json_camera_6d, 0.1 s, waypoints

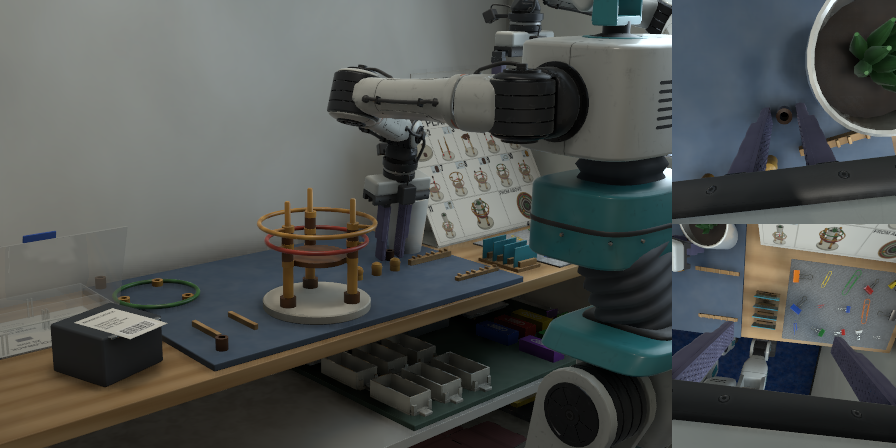R 377 -225 1897, 0 97 25, 78 -15 61, 128. L 110 57 1897, -8 92 39, 87 -12 47, 32. Base. Camera 552, 0 -97 -25
{"right": {"position": [0.377, -0.225, 1.897], "rotation": [-0.626, -0.195, 0.755, 0.780, -0.151, 0.608], "gripper": 0.128}, "left": {"position": [0.110, 0.057, 1.897], "rotation": [-0.483, -0.380, 0.789, 0.872, -0.123, 0.474], "gripper": 0.032}, "base": [0.000, 0.000, 0.000]}

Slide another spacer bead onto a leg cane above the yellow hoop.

{"right": {"position": [0.377, -0.225, 1.897], "rotation": [-0.626, -0.195, 0.755, 0.780, -0.151, 0.608], "gripper": 0.128}, "left": {"position": [0.110, 0.057, 1.897], "rotation": [-0.483, -0.381, 0.789, 0.872, -0.123, 0.474], "gripper": 0.000}, "base": [0.000, 0.000, 0.000]}
